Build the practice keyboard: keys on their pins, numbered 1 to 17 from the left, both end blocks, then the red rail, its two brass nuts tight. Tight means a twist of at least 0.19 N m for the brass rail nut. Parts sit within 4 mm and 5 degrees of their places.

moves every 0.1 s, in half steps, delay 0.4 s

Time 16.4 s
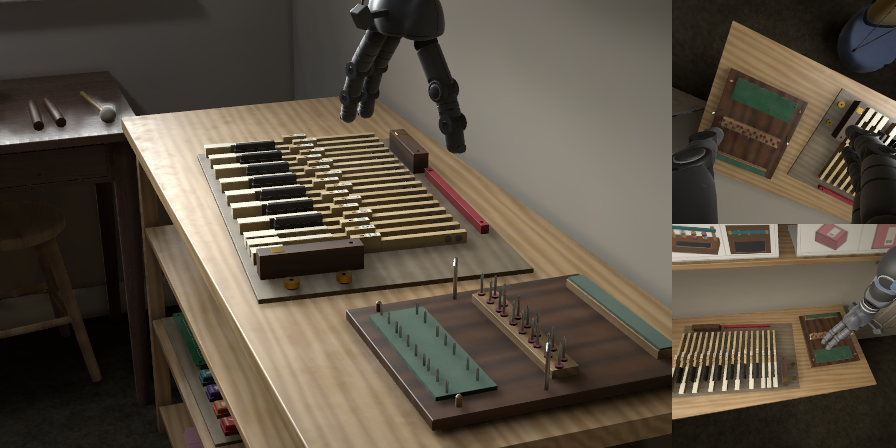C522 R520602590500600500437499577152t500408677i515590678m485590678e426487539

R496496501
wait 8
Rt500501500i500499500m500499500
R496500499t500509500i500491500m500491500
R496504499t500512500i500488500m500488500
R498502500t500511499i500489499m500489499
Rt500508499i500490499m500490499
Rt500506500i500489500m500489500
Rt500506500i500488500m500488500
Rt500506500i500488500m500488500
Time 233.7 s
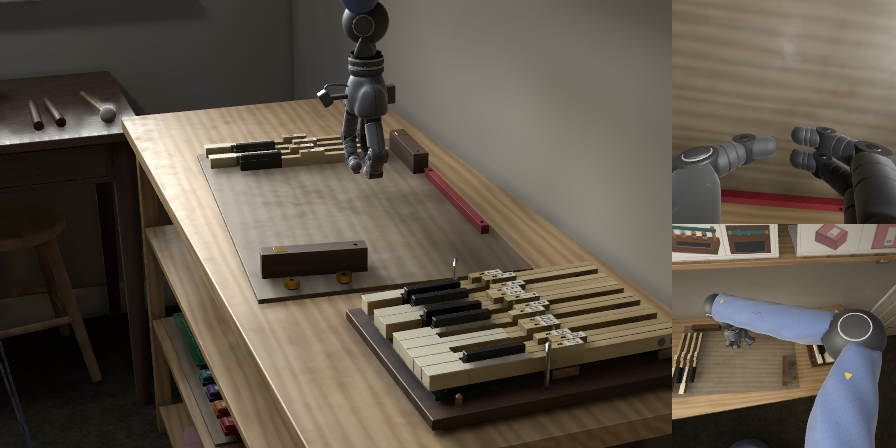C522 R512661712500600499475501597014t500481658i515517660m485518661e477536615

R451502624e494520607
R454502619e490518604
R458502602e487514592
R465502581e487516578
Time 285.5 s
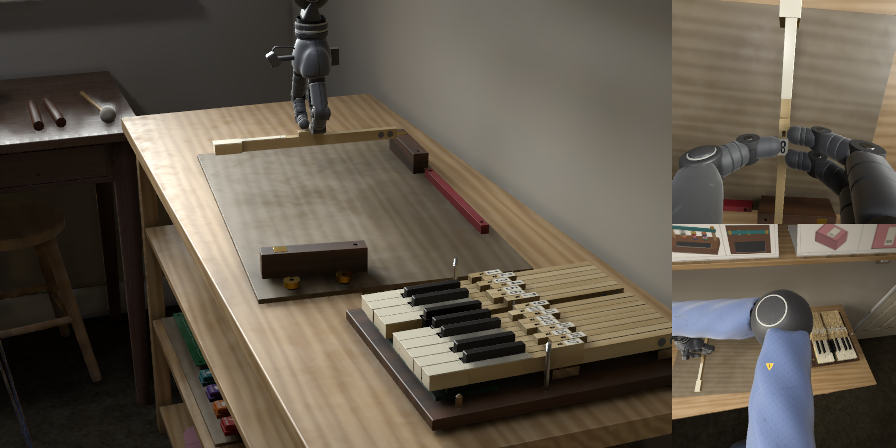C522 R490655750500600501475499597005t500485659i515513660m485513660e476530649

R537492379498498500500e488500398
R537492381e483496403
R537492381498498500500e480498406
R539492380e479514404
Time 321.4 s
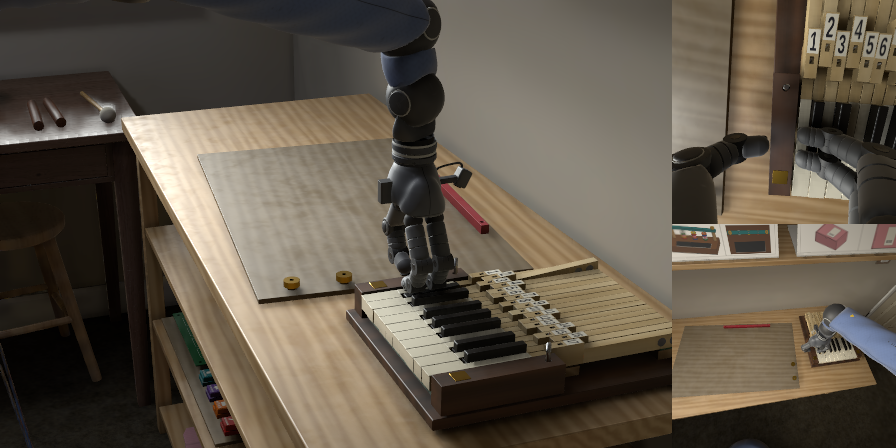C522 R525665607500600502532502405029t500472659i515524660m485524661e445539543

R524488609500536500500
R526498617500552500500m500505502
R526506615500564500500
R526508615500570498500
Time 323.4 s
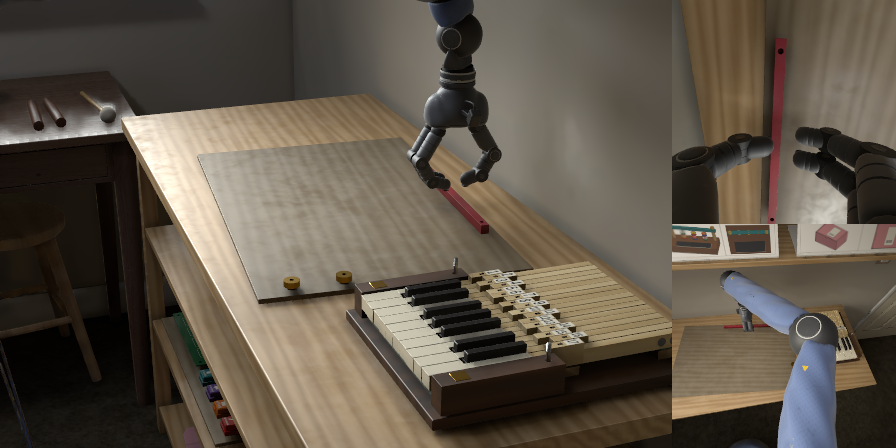C522 R551667711499600500403499476023t500476659i515522660m485522660e480549634

hold
hold
hold
hold
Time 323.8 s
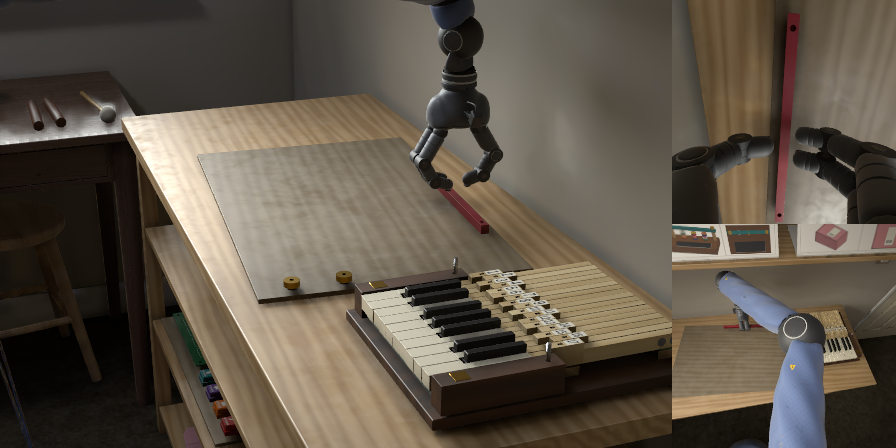C522 R553669716500600500403500476023t500476659i515522660m485522660e480551640

hold
R498496499
hold
hold
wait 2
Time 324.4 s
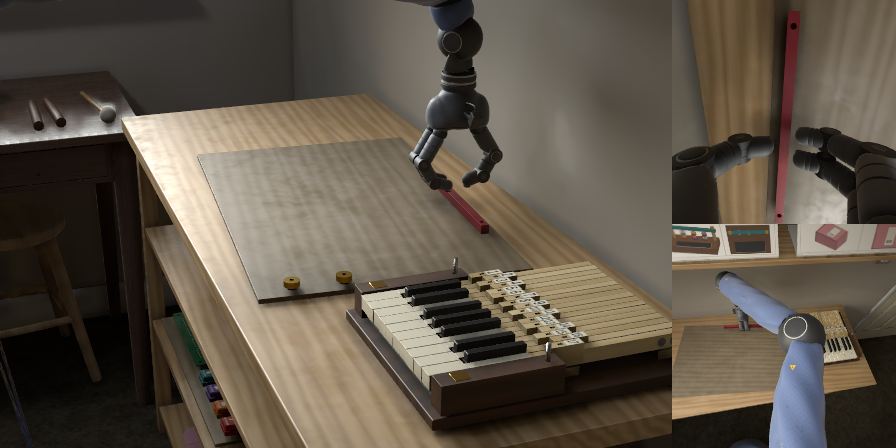C522 R553670716500600500403500476023t500476659i515522660m485522660e481551639

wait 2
R496500501
R496506501
R496512501
R496518501
R496520501
R494518501
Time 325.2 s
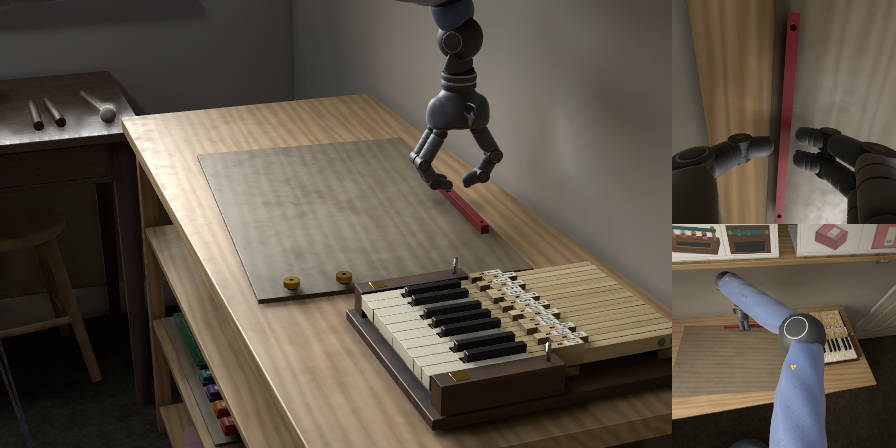C522 R553670715500600500403500476023t500476659i515522660m485522660e481551639

R494512501
R496506501
R498502500
hold
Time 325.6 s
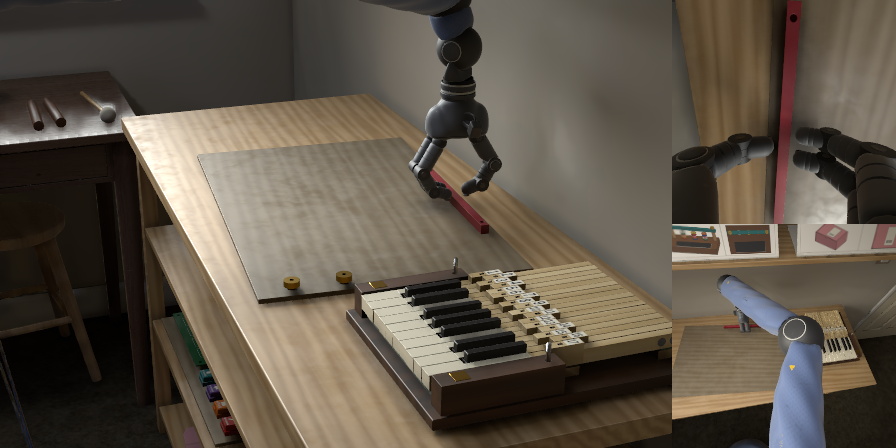C522 R552674716500600500403500476023t500476659i515522660m485522660e481554640

hold
Rt500506499i500496500m500496500
Ri500495500m500495500
Rt500505500i500495500m500495500
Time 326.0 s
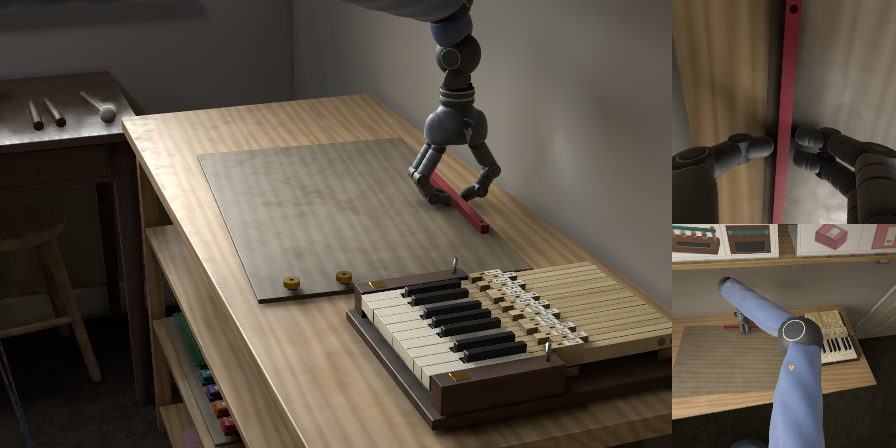C522 R552677716500600500403500476023t500476659i515522660m485522660e481555640

Rt500503500i500495500m500495500
Ri500495500m500495500
Rt500500499i500499499m500499499
Rt500505496i500496497m500496497
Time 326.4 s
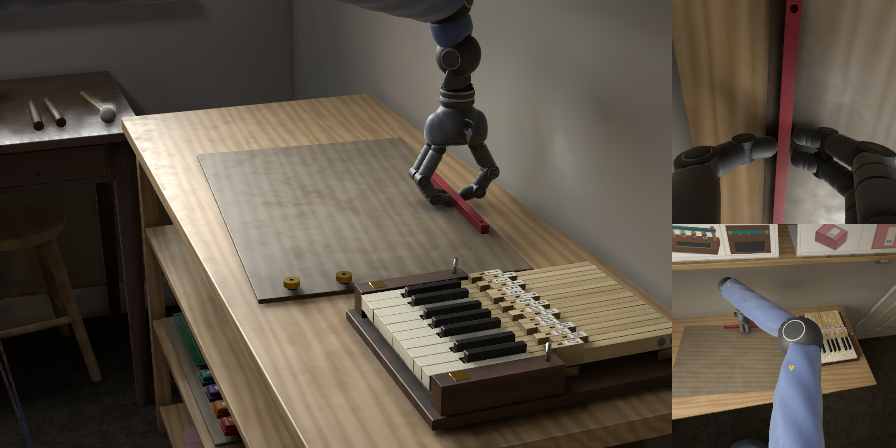C522 R552677716500600500403500476015t500481658i515518660m485518660e481555640

Rt500511493i500492495m500492495
Rt500512493i500491495m500491495
Ri500490495m500490495
hold
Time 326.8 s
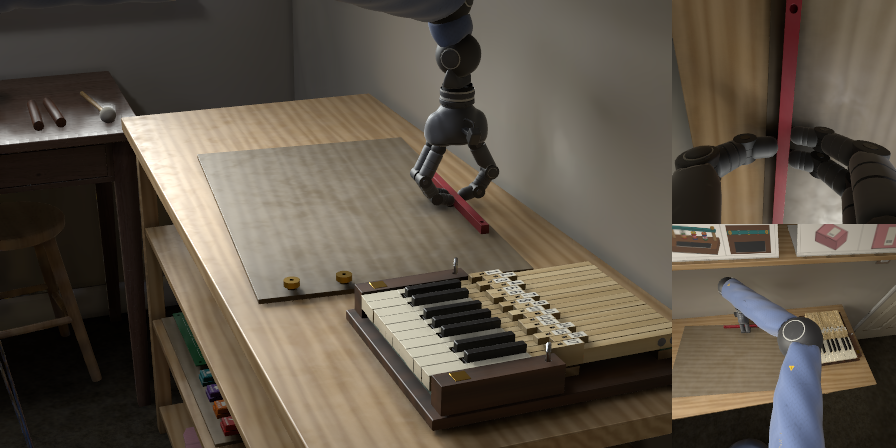C522 R552677716500600500403500476012t500482658i515516660m485516660e481555640

Ri500490496
Rm500490496
R496494501
R496486501
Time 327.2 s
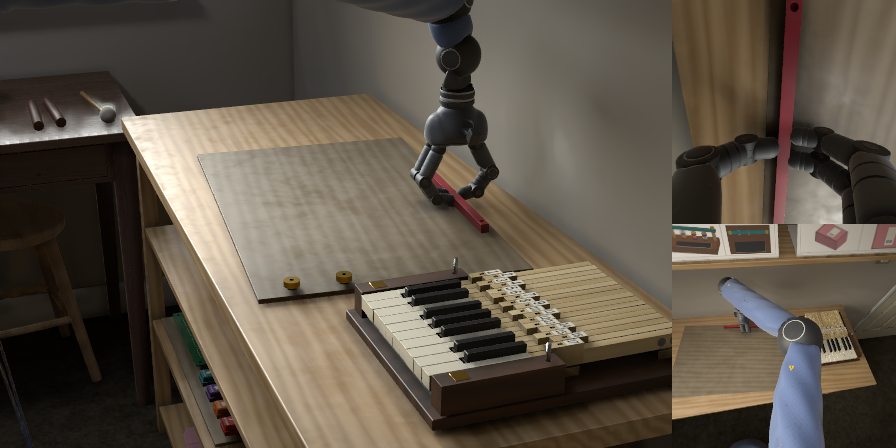C522 R552677716500600500403500476009t500484657i515515659m485515659e481555640

R497474497
R497464480
R496460460
R497466424
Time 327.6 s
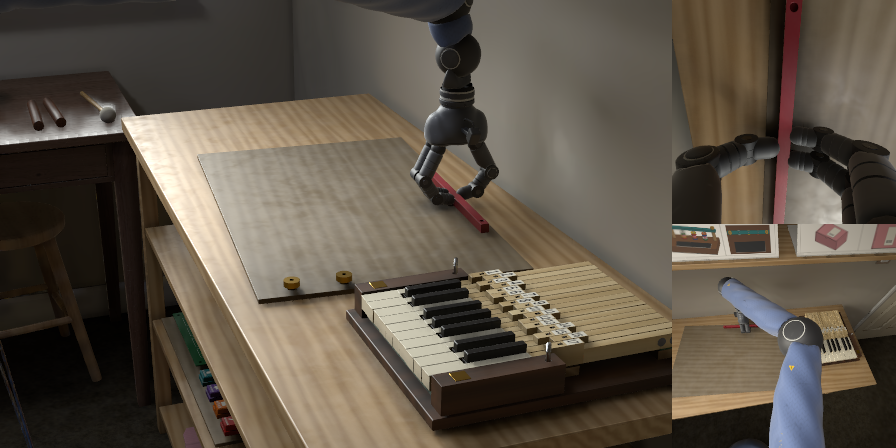C522 R552676716500600500403500476009t500484657i515515659m485515659e481555640

R498474395
R497476377499498502500e491480407
R498472371e486478406
R498472371500498502500e484484405
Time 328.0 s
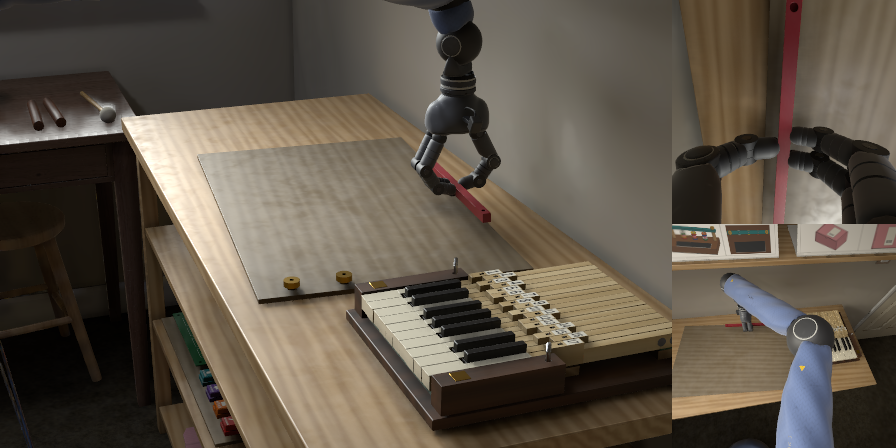C522 R552669709500600500403500476008t500484657i515515659m485515659e481551634

R497474369500496502500e480488406
R497474369499496502500e478490415
R498474371499496502500e475492420
R496478371e471490421
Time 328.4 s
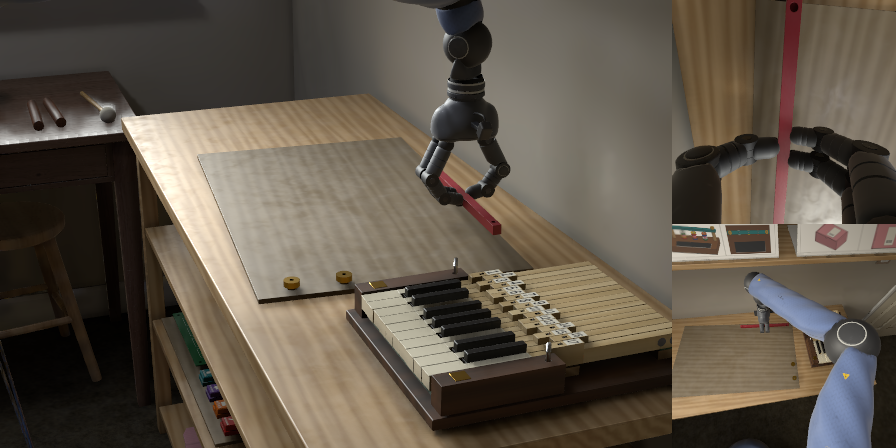C522 R552664682500600500403500475008t500484657i515515659m485515659e478545611

R495482369499498502500
R495484369499496502500
R497486367
R497486369498496500500
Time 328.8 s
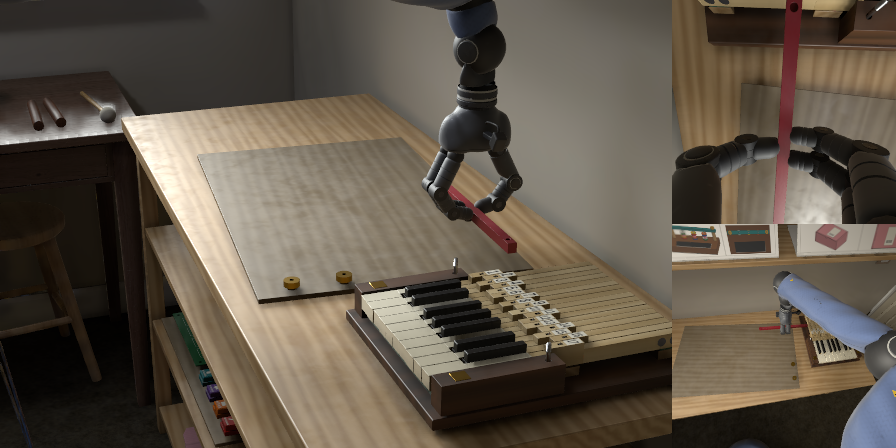C522 R552660652499600500404499472008t500484657i515515659m485515659e472542589

R497486369499496502500e472500449
R496484371e471498452
R497484377e474502457
R495488394
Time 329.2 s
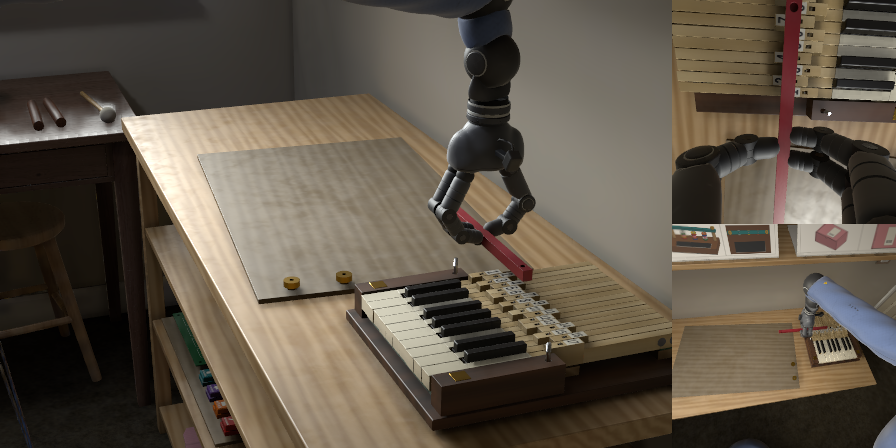C522 R552657622498600500405498470008t500484657i515515659m485515659e464540570

R497492416t500511495i500490495m500489495
R498498443
R497502466
R497504482
